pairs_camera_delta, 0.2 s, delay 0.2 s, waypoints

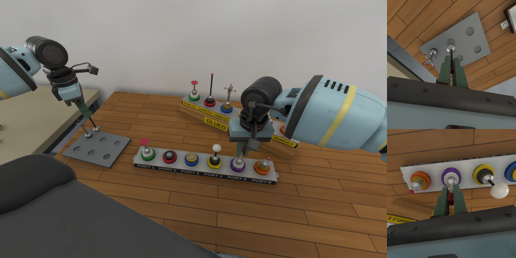R 156 73 503, 1 71 70, -100 0 2, 10. L -384 -57 565, 1 70 71, 53 60 -60, 6. Base. Head 24 45. Camera 520, 0 -71 -71

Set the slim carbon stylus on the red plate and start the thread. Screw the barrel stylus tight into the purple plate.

R: position x=+0 y=+0 z=+0 rotation rx=+0.8 ry=+51.3 rz=+50.8 grip=-10 | L: position x=+104 y=-15 z=-64 rotation rx=-0.7 ry=-16.1 rz=-16.0 grip=-6 | base forward=+0 left=+0 turn_left=+0.0
